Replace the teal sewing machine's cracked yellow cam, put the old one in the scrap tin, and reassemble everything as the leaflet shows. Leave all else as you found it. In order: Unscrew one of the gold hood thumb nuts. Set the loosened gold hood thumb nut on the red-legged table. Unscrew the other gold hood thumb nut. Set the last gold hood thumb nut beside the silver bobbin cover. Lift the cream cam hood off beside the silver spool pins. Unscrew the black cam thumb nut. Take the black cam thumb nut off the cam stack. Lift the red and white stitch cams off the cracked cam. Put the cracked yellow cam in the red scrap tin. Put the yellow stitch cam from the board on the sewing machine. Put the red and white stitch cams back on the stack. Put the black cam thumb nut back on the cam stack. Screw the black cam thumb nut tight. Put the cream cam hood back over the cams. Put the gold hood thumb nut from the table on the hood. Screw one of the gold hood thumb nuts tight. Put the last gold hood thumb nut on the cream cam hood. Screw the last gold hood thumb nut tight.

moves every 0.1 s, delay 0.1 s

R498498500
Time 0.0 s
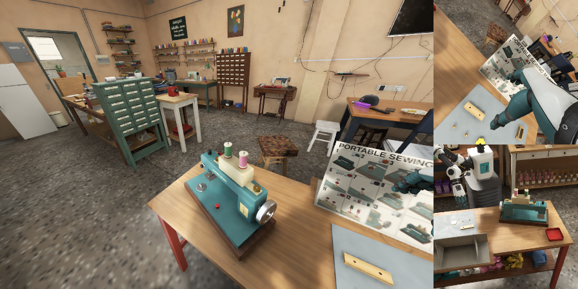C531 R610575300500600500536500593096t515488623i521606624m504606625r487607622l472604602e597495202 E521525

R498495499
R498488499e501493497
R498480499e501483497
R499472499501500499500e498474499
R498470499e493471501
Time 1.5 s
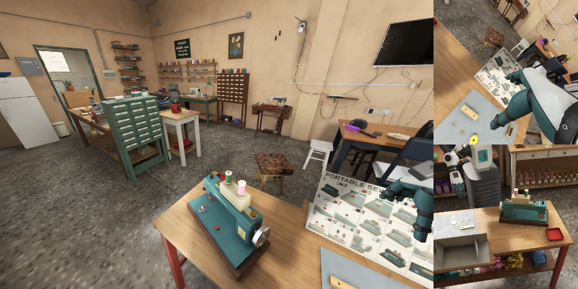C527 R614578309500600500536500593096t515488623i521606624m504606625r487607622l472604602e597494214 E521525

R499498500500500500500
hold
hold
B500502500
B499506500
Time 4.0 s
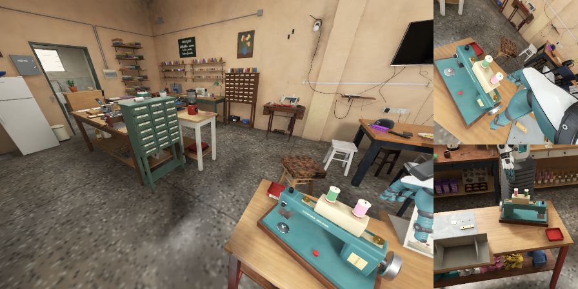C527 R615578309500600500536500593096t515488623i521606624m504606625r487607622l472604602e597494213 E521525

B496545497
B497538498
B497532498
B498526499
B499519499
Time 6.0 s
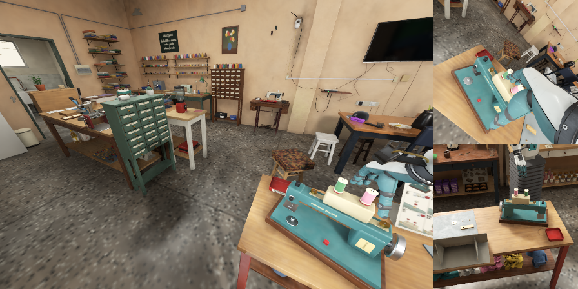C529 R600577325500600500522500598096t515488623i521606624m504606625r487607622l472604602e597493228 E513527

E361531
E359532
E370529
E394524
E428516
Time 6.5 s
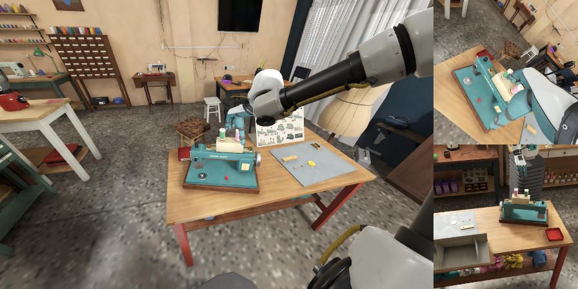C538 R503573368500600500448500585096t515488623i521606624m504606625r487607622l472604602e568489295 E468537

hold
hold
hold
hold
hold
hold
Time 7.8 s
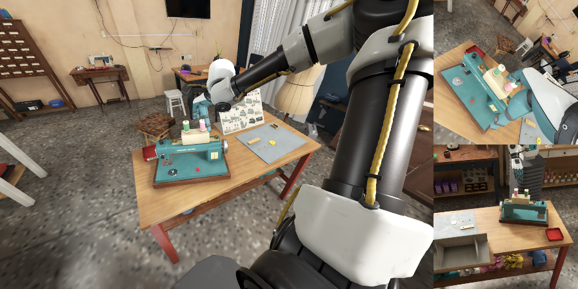C540 R491578382498600499452500588096t515488623i521606624m504606625r487607622l472604602e559495312 E461538

R539526555501522499500
R538524544501519498500
R530517529501515498500
R516507514502508499500
R505500503
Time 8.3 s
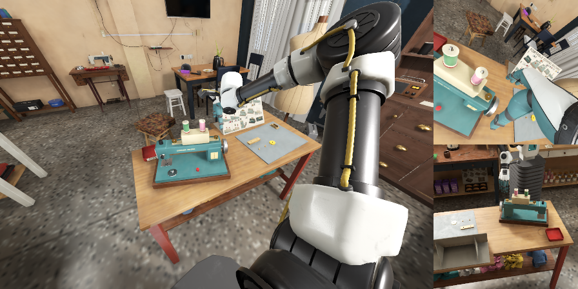C540 R506589402500600499479501598096t515488623i521606624m504606625r487607622l472604602e560506320 E461538

hold
hold
hold
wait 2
R500497498
R499496497
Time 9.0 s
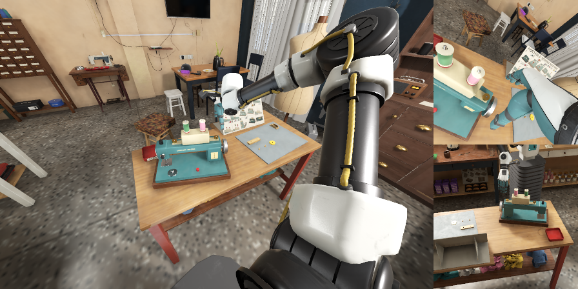C540 R507589402500600500479500598096t515488623i521606624m504606625r487607622l472604602e561507321 E461538

hold
hold
R500498498
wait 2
R501498499
R502497499
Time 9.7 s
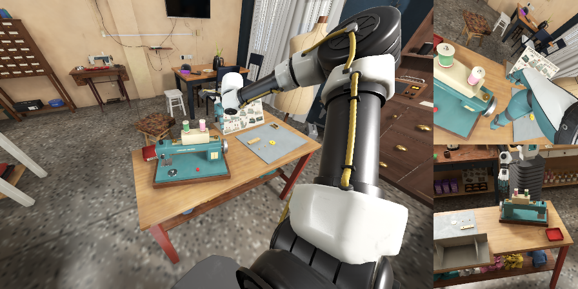C540 R507588402500600500479500598096t515488623i521606624m504606625r487607622l472604602e561507321 E461538

R505495500501501499500
R509492502502501499500
R513491503503501499500
R516490504503500500500
R518489504503501499500
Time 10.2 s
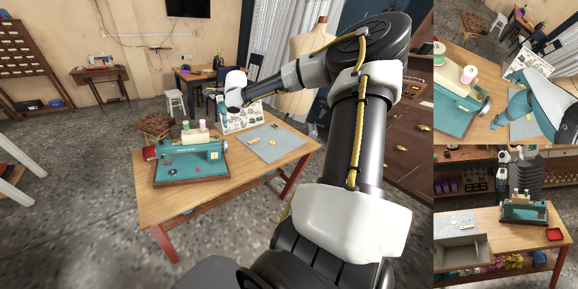C540 R512585404501600503480497598096t515488623i521606624m504606625r487607622l472604602e567509320 E461538

R521487505504501499500
R523487505505501499500
R525488505505502499500
R526489504505502498500
R526490504505502498500
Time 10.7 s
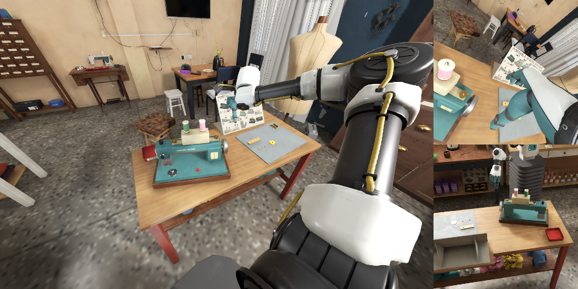C540 R524580408503599511483489598096t515488623i521606624m504606625r487607622l472604602e581519317 E461538

R526491504505502498500
R525493504505503499500
R523495503504503499500
R521497502504503499500
R518498501504503499500
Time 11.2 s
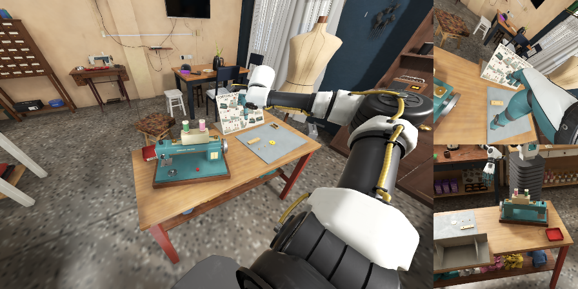C540 R536577410505598518487483598096t515488623i521606624m504606625r487607622l472604602e590534316 E461538

R513501500503503499500
R510503500502503499500
R507505500501503499500e493548504
R503507500500503500500e488547506
R498510499499503501500e482546507
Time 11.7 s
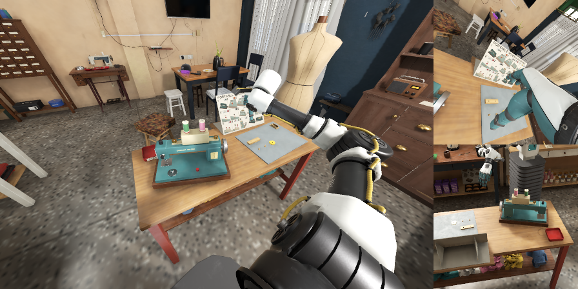C540 R542580411507597522492479597096t515488623i521606624m504606625r487607622l472604602e590564317 E461538

R493512499497502501500
R489513498496501501500
R484513498496500501500
R480511496496499501500
R476509495495498501500
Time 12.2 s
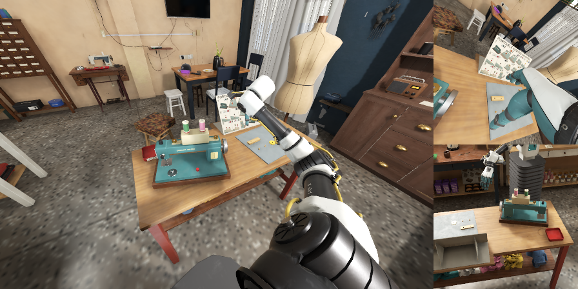C540 R537586410505599516494484599096t515488623i521606624m504606625r487607622l472604602e579582321 E461538

R474506494495497501500
R472505493495497501500
R471503493496497501500
R470501492496496501500
R471498491496495501500
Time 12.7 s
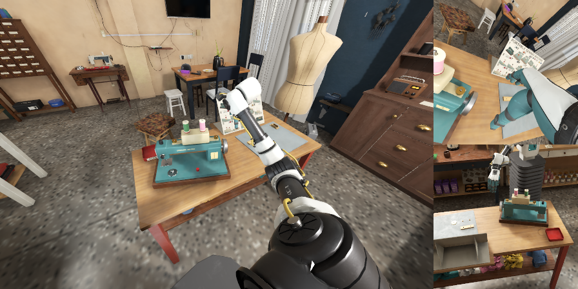C540 R523590407502600508490492599096t515488623i521606624m504606625r487607622l472604602e559594325 E461538

R473496491496495501500
R476496491497496500500
R478496492497497500500
R481496492498497500500
R485495493498497500500
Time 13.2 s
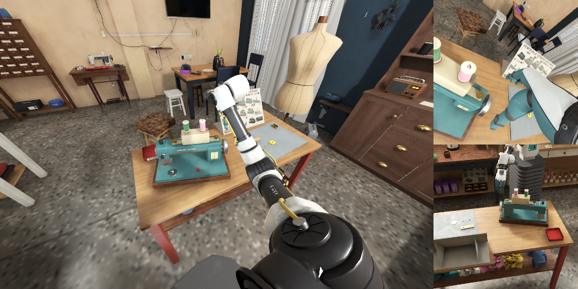C540 R510589403500600501482499598096t515488623i521606624m504606625r487607622l472604602e541597328 E461538

R489495494
R493496496499499500500
hold
hold
R499500499t500501500i500499500m500499500r500499500l500499500
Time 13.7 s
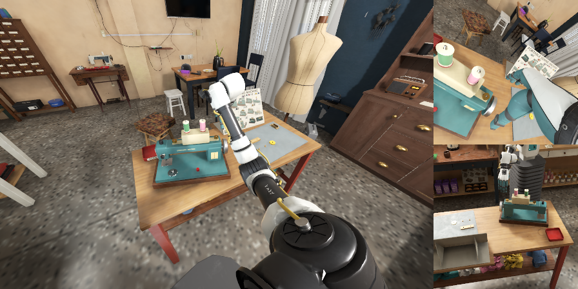C540 R507588402500600500480500598096t515488623i521606624m504606625r487607622l472604602e537596328 E461538

R497508502t500511501i500488501m500488500r500488500l500491505
R493518506500501500500i500487501l500492504
R491526510500502501500t500515501i500487500m500488500r500489500
R491529511t500513500i500488500m500488500r500488500l501490504
R493527508501502500500t500513500i500488500m500488500r500488500l500487502
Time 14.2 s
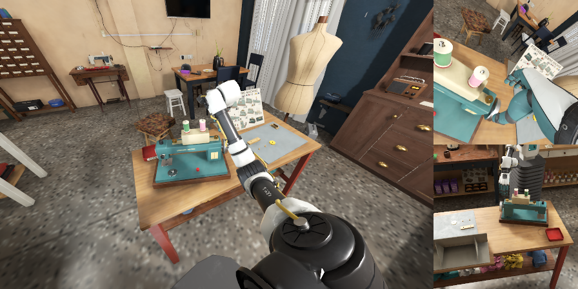C540 R504599406499600499482501598070t515505625i521588625m504591625r488591622l473592608e534600326 E461538

R496521503t500512500i500489500m500488500r500488500l500488501
R498512500t500504500i500495500m500495500r500495500l500497500
Rt500503500i500497500m500495500r500495500l500498499
Rt500499500m500499500
Rt500510499i500494499m500497499
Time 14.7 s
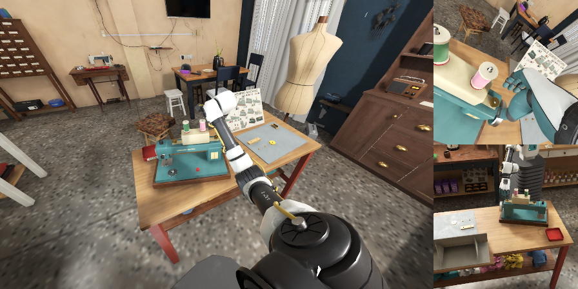C540 R503605408500600500483500599049t515514624i521578625m504579625r488579622l473580609e534603324 E461538

Rt500502500i500499500m500498500
R500504499t500511499i500495500m500496500
R500514499t500497500i500502500m500500501
R500521500i500502500
R500521500m500501500
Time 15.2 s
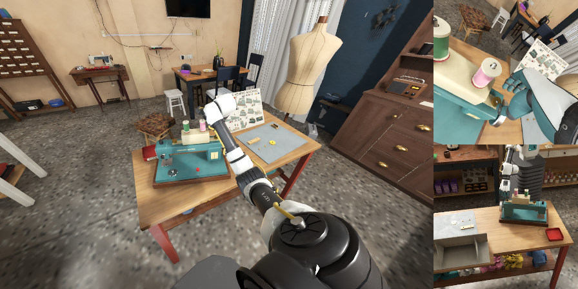C540 R503610408500600500483500599042t515519624i521576625m504577626r488578622l473580609e535605322 E461538

R500515500500500500500
R499506500
R499500499
hold
hold
R493498497
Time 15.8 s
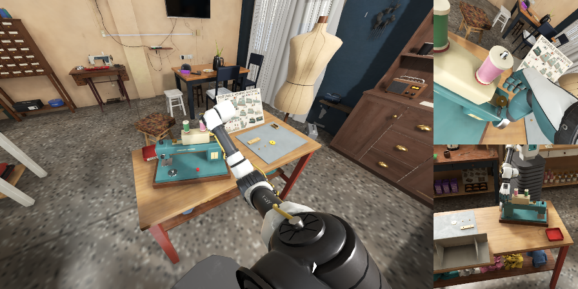C540 R502615408500600500483500599046t515516624i521577625m504577625r488578622l473580609e535606321 E461538

R486498497
R486498504
R492497510
R502497506
R510498498
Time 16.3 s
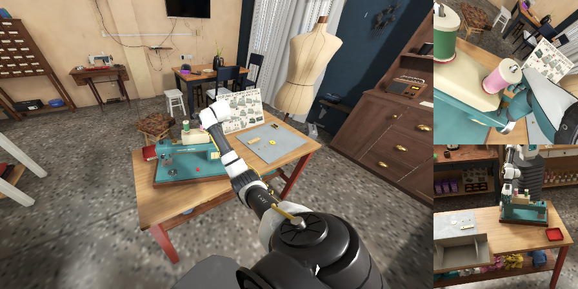C540 R498614411500600500483500599046t515516624i521577625m504577625r488578622l473580609e530605322 E461538

R516498495
R519498499t496500500
R518498505500500499500t494501500
R514498510t493504500
R504498517t494506500
